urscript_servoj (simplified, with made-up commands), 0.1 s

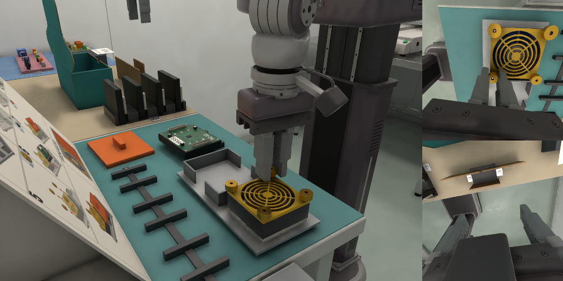R joints 43 9 44 91 0 35 -43, 322 -433 1059, 0 0 -100, 0 -100 0, 94. L joints 18 36 43 86 0 16 -116, 404 297 913, -1 0 -100, 99 -15 0, 17. Torso joints 839. Base. Camera 698 618 1173, -46 -77 -45, -85 52 -2
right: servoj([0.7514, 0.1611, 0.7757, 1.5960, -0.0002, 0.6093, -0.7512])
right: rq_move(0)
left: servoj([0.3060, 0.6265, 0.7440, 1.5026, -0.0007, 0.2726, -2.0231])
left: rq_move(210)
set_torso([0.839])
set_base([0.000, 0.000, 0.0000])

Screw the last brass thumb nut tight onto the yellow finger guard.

right: servoj([0.7508, 0.1627, 0.7753, 1.5944, -0.0005, 0.6099, -0.7505])
left: servoj([0.3054, 0.6252, 0.7447, 1.5030, 0.0057, 0.2691, -2.0933])
left: rq_move(255)
set_base([0.000, 0.000, -0.0003])
